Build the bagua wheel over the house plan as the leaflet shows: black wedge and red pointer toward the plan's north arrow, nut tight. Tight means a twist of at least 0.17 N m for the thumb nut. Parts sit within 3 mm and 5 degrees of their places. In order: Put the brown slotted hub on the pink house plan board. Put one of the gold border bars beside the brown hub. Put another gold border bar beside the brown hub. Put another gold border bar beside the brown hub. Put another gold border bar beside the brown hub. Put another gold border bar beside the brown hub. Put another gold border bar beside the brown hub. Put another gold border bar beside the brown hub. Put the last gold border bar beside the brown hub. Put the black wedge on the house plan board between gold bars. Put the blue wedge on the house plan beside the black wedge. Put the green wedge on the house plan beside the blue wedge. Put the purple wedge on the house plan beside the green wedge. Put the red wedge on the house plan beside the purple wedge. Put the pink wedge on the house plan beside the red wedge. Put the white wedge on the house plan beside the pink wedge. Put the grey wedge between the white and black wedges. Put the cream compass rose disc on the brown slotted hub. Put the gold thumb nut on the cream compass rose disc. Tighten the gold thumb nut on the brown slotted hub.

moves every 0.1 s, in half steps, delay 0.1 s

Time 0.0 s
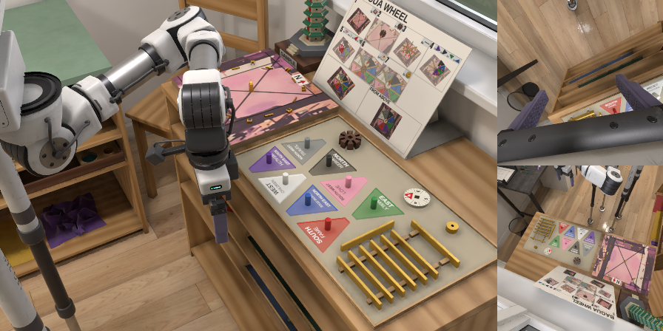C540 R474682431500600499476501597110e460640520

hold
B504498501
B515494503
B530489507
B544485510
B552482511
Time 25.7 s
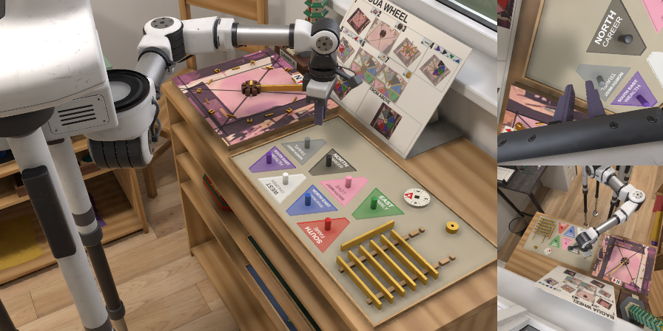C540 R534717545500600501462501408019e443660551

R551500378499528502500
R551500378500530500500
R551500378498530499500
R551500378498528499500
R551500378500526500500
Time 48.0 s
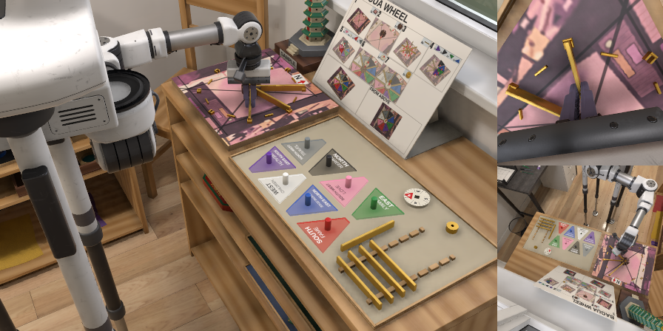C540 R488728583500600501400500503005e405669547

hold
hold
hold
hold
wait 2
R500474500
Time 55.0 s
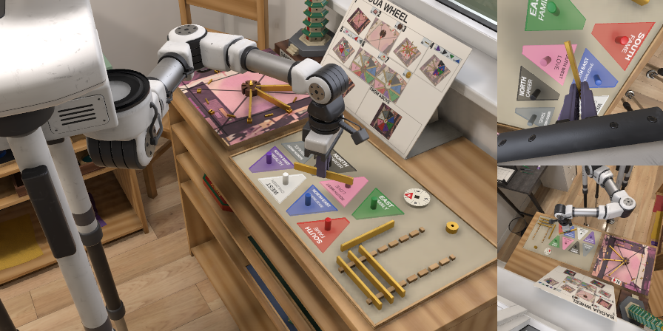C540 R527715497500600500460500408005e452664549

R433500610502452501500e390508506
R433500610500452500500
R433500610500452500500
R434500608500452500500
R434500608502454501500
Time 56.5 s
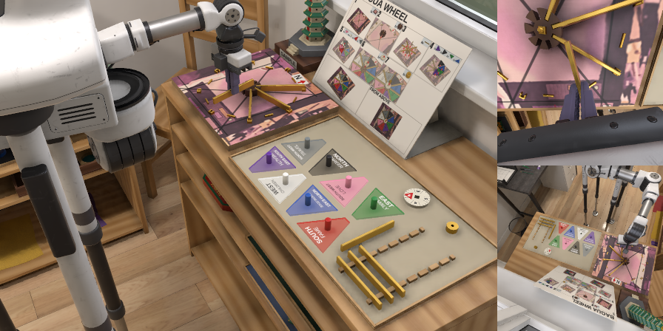C540 R476717584500600499567499425005e395665543

R492522514
hold
hold
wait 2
R503498500
hold
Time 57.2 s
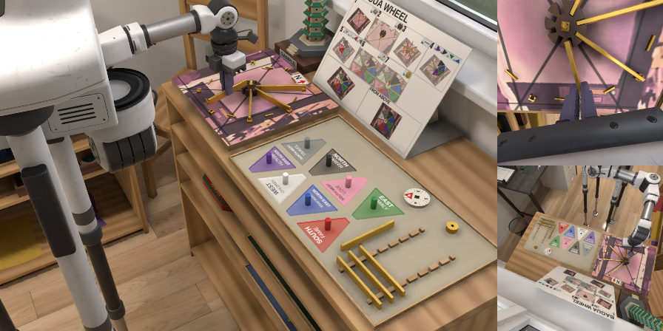C540 R473721589500600500569500427005e395667543

hold
hold
R500504500
R500510500
R502514501
R502514501
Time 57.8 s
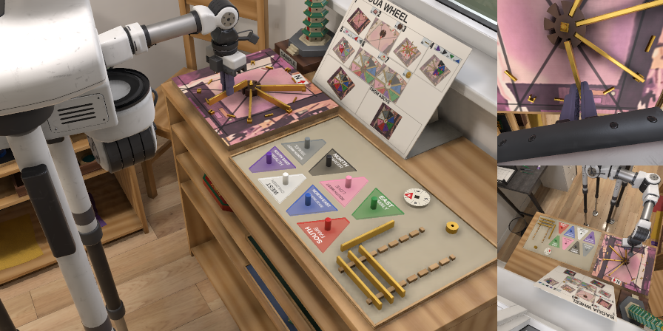C540 R473722589500600500569500427005e395667543

R502514501
R500516503
R502514501
R502512501
R500512500
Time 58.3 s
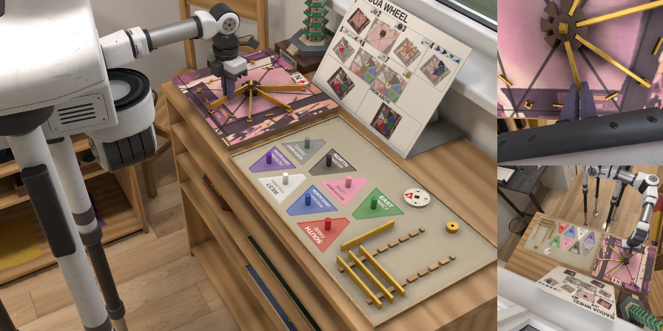C540 R474726589500600500569500427005e395669543

R500512500
R500510500
hold
R500502500
hold
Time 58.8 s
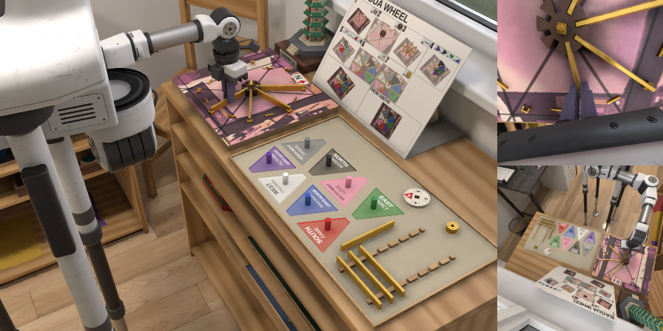C540 R474728589500600500569500427005e396670543

hold
hold
R500500500500500500514
hold
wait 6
R500476497e496494499
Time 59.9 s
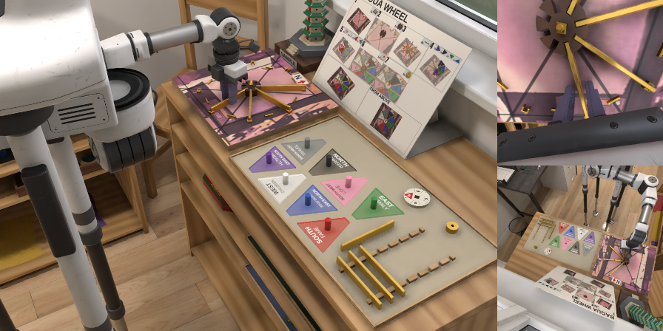C540 R474728589500600500569500427019e396670543

R505452491e497488500
R520446465500508500500e499480502
R537458435500516500500
R552476406500524500500
R562488391500530500500
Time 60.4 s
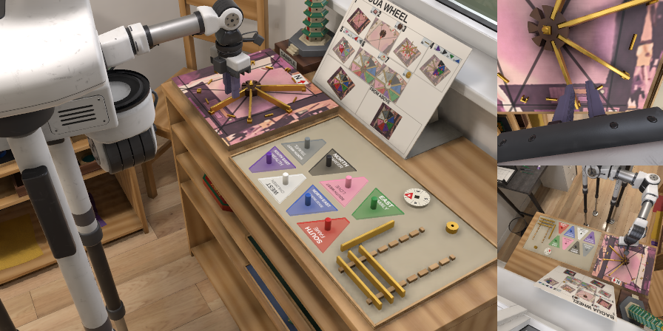C540 R478719582500600500565500424019e395667544

R565496383498536499500
R565500381498540499500
R565500381500542500500e548510517
R567500380500544500500e558508520
R567500380497548500500e570502521
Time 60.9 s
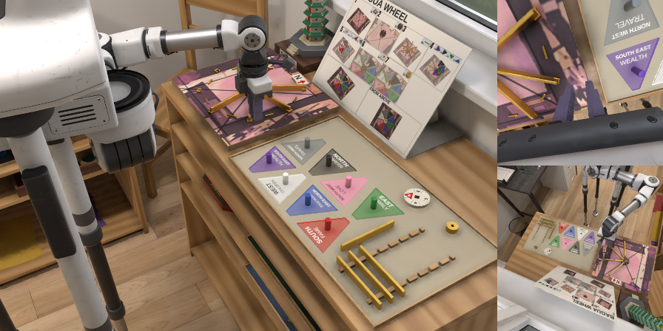C540 R494717551500600501536501407019e403666547

R566500382497548500500e582498521
R565500383500548500500e589500519
R566500382500550500500e600500514
R566498382498552499500e612502506
R566500382498550499500
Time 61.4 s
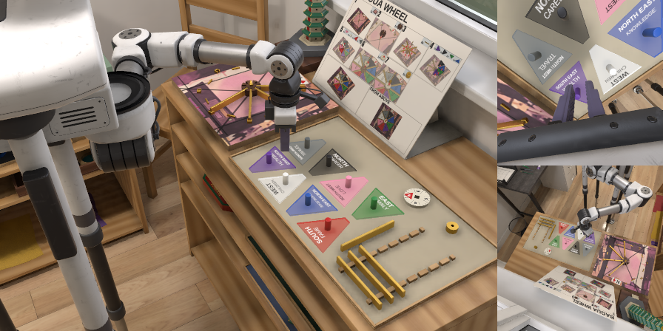C540 R511717520500600501493501400019e426666551

R565502381498550499500
R565502381500550500500
R566500382500548500500
R566500382500546500500
R565500383498544499500e623502449
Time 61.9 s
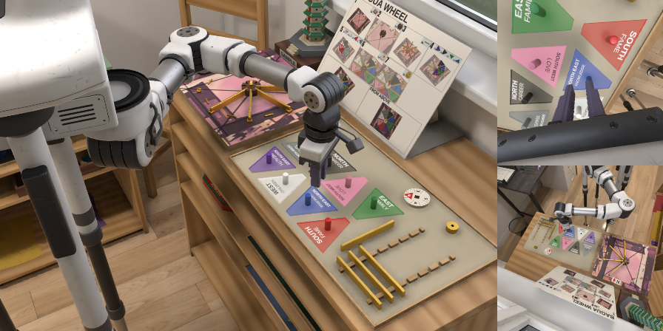C540 R528718488500600501449501414019e459665547

R565500383498542499500e621504439
R566500382498540499500e616500428
R566500382500538500500e610502420
R563504387500532500500e598498416
R554516398498526499500
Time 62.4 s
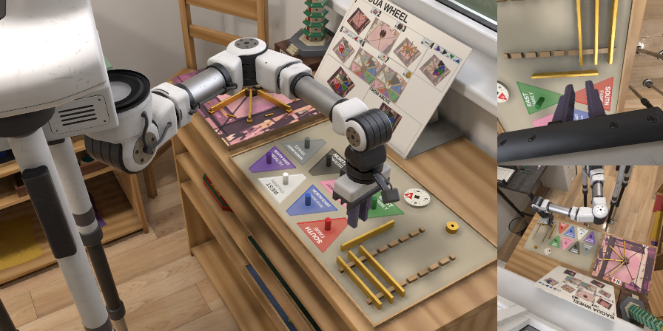C540 R544717456500600500421500439019e491665529

R541526428498518499500
R523532460
R511524486
hold
hold
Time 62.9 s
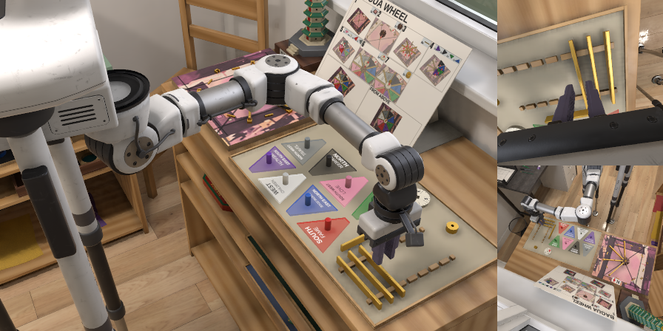C540 R553723439500600500413500451019e504667516

hold
hold
R499512502
R497524500
R498534499
